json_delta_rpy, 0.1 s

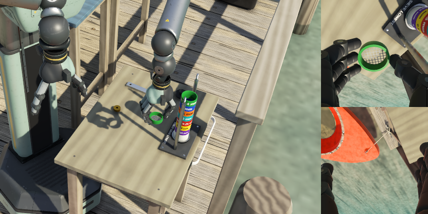R 497 -245 433, 0 0 -100, 0 100 0, 126, tips 0 -75 145, 23 74 147, 0 74 147, -23 74 147. L 559 113 190, 1 0 -100, 52 85 1, 46, tips 0 32 145, 23 -28 146, 0 -32 147, -23 -28 146. Base. Camera 1297 -750 1334, -46 55 -70, 69 72 11

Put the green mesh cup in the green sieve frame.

{"left": {"position": {"x": -1.6, "y": 14.2, "z": 18.4}, "rotation": {"roll": 0.1, "pitch": -0.1, "yaw": -0.2}, "grip": 0.24, "thumb": {"thumb_x": 0.0, "thumb_y": -1.5, "thumb_z": -0.1}}}
